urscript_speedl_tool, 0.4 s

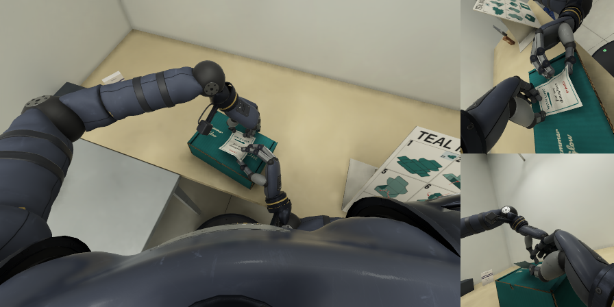R 39 490 222, -77 13 63, 40 -67 63, 22, tips 13 26 124, 21 63 126, 4 63 125, -13 63 122, -28 66 110. L 32 512 314, -9 98 17, -97 -13 22, 24, tips 15 -26 124, 21 -63 125, 4 -67 125, -12 -68 122, -27 -70 109. Base. Head -7 65. Camera 615, 0 91 42, 100 0 0

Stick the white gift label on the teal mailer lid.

speedl(in_tool([0.007, 0.008, -0.064, 0.00, 0.00, 0.00]), a=5) # right
rq_move(169) # right
set_thumb([0.004, -0.014, -0.001]) # right
set_index([0.000, 0.015, -0.001]) # right
set_middle([0.000, 0.019, 0.000]) # right
set_ring([0.000, 0.017, 0.000]) # right
set_little([0.000, 0.018, 0.000]) # right
speedl(in_tool([0.000, 0.000, 0.000, 0.00, 0.00, 0.00]), a=5) # left
rq_move(178) # left
set_thumb([0.000, 0.000, 0.000]) # left
set_index([-0.001, -0.008, 0.000]) # left
set_middle([0.000, 0.000, 0.000]) # left
set_ring([0.000, 0.000, 0.000]) # left
set_little([0.000, 0.000, 0.000]) # left
set_base([0.000, 0.000, 0.000])
set_head([0.00, 0.00])
